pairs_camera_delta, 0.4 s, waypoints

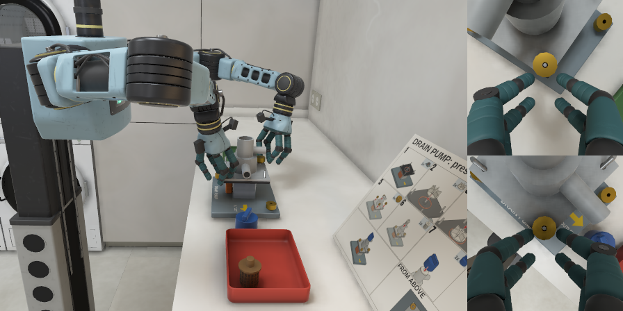R -38 50 918, 14 85 51, 73 26 -63, 26, tips 18 -21 131, 19 21 131, -19 21 131, -19 -21 131. L 110 5 1062, -25 95 17, -59 -29 76, 26, tips 18 22 132, 19 -21 131, -19 -22 131, -19 21 131. Base. Camera 463, 4 -94 -34

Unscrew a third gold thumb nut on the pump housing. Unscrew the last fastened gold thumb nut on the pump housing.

R: position x=+6 y=-2 z=+6 rotation rx=+0.2 ry=-1.4 rz=-0.5 grip=+1 thumb thumb_x=+0 thumb_y=-1 thumb_z=+0 index index_x=+0 index_y=+0 index_z=+0 middle middle_x=+0 middle_y=+0 middle_z=+0 ring ring_x=+0 ring_y=+0 ring_z=+0 | L: position x=-10 y=+5 z=-15 rotation rx=-0.6 ry=+16.0 rz=+5.8 grip=+1 thumb thumb_x=+0 thumb_y=+0 thumb_z=+0 index index_x=+0 index_y=+0 index_z=+1 middle middle_x=+0 middle_y=+0 middle_z=+0 ring ring_x=+0 ring_y=+0 ring_z=+0 | base forward=+0 left=+0 turn_left=+0.0
